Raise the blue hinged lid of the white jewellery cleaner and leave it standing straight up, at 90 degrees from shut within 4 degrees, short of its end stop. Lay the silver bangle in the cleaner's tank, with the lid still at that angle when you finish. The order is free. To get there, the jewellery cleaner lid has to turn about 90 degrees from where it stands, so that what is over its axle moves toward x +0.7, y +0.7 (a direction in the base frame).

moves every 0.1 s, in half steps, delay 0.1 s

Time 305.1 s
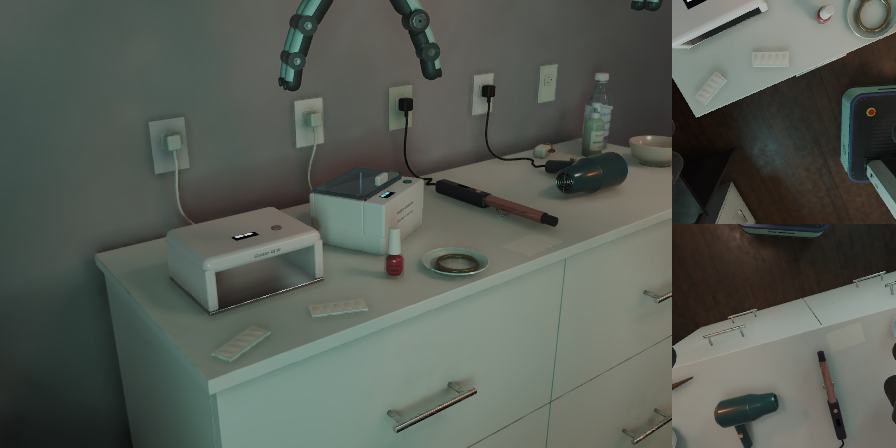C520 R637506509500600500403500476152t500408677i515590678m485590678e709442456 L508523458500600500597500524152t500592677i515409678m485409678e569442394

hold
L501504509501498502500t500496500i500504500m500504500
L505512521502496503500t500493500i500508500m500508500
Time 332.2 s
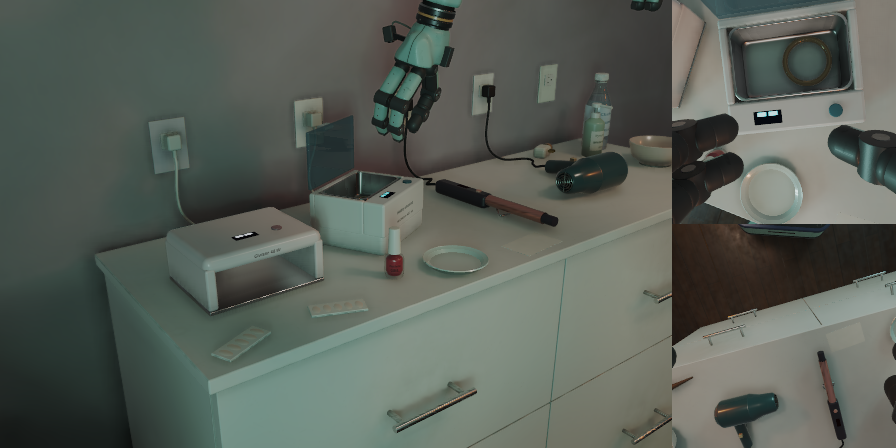C520 R637506509500600500403500476152t500408677i515590678m485590678e709442456 L529558529475596509555507583060t500542668i515459669m485459669e575462443

hold
hold
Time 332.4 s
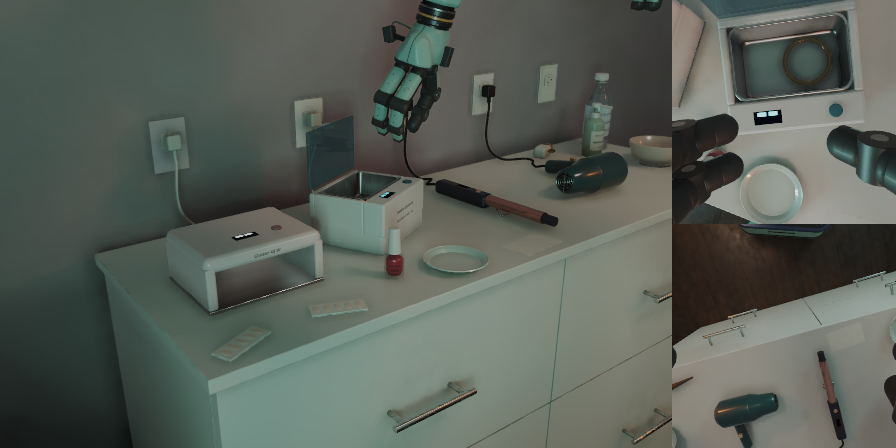C520 R637506509500600500403500476152t500408677i515590678m485590678e709442456 L529558529475596509555507583060t500542668i515459669m485459669e575462443

hold
hold
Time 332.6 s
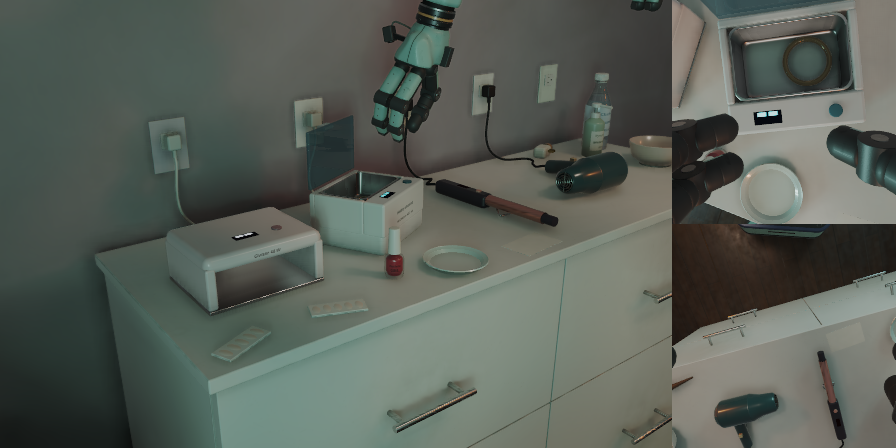C520 R637506509500600500403500476152t500408677i515590678m485590678e709442456 L529558529475596509555507583060t500542668i515459669m485459669e575462443

hold
hold
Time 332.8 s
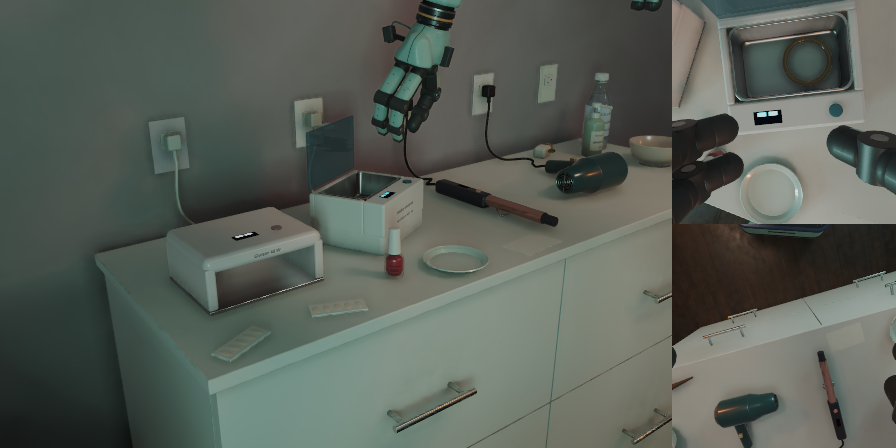C520 R637506509500600500403500476152t500408677i515590678m485590678e709442456 L529558529475596509555507583060t500542668i515459669m485459669e575462443

done
